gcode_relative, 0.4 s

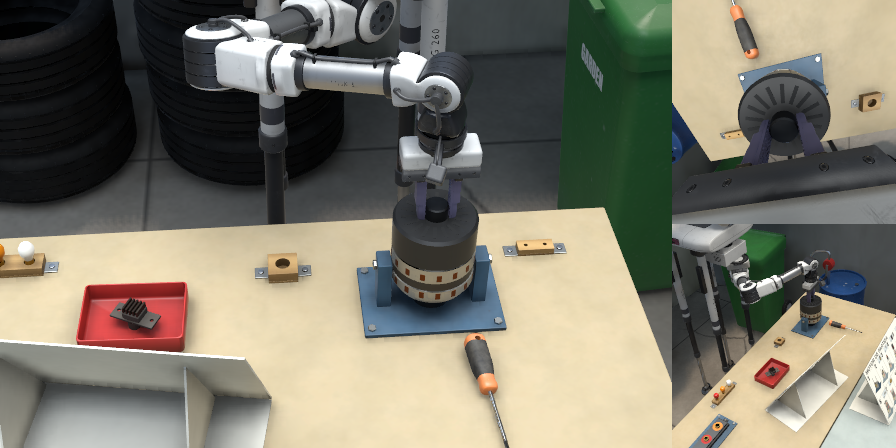R 678 77 194, 1 0 -100, 0 -100 0, 35. Base. Camera 1876 -158 1261, -74 5 -67, 8 100 0

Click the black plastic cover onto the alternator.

G91 G1 X0.0 Y0.0 Z-11.3 A0.0 B0.0 C0.0 S1.3
